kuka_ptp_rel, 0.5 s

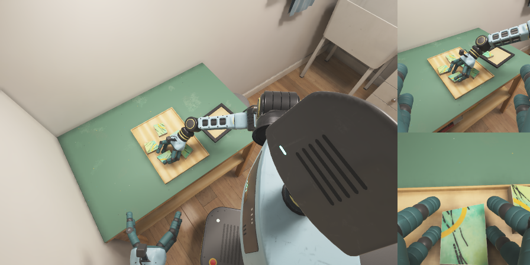R joints -7 29 -7 72 94 -41 2, 458 -278 38, 58 55 -60, 69 -73 0, 47, tips 19 -32 131, 19 32 131, -19 33 131, -19 -33 132. L joints -6 44 -9 137 93 -58 44, 353 53 388, 16 -92 -34, -98 -17 0, 112, tips 19 66 131, 19 -66 131, -19 -66 131, -19 66 131. Torso joints 861. Base. Camera 212 131 1047, 9 -49 -87, -99 -17 -1

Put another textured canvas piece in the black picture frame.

R: PTP_REL {A1 -2.17, A2 2.31, A3 0.17, A4 5.39, A5 -1.51, A6 0.54, A7 4.95}
R: GRIP(47.3)
R: SET_thumb({thumb_x 0.0, thumb_y -2.0, thumb_z -0.2})
R: SET_index({index_x 0.0, index_y 2.0, index_z -0.1})
R: SET_middle({middle_x 0.0, middle_y 1.8, middle_z 0.1})
R: SET_ring({ring_x 0.0, ring_y 0.2, ring_z -0.9})
